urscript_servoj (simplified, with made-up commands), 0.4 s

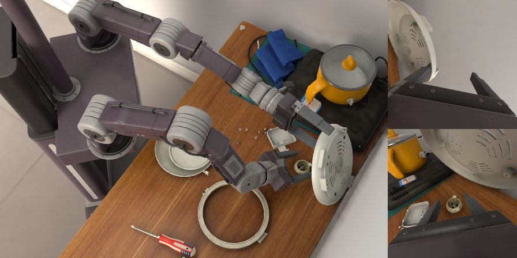R joints 32 60 96 115 41 26, 604 -338 789, 79 22 -58, 27 -96 0, 70. L joints -39 76 36 144 24 123, 629 -359 1009, 60 -80 -4, 3 -3 100, 110. Torso joints 580. Camera 284 -833 2165, 1 45 -89, 98 -18 -8
right: servoj([0.5502, 1.0526, 1.6808, 2.0102, 0.7242, 0.4460])
right: rq_move(93)
left: servoj([-0.6847, 1.3243, 0.6298, 2.5080, 0.4198, 2.1539])
left: rq_move(1)
set_torso([0.580])

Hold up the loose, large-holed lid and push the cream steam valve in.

right: servoj([0.5451, 1.0995, 1.6425, 2.0226, 0.7256, 0.4356])
right: rq_move(104)
left: servoj([-0.6848, 1.3251, 0.6285, 2.5082, 0.4194, 2.1537])
